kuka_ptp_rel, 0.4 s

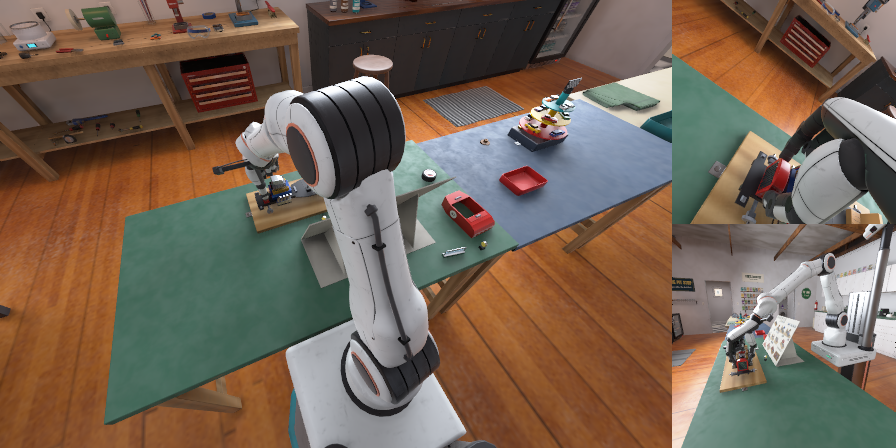R joints -10 21 106 -27 21 23, 701 108 106, 0 0 -100, 100 -1 0, 28, tips 21 33 176, 22 100 178, 9 64 89, -15 61 79, -31 60 72. Torso joints 524. Base. Camera 11 127 733, 56 -24 -79, -39 -92 0

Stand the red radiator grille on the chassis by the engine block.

GRIP(28.6)
SET_thumb({thumb_x -0.9, thumb_y -18.8, thumb_z 3.9})
SET_index({index_x -2.2, index_y 18.6, index_z 3.8})
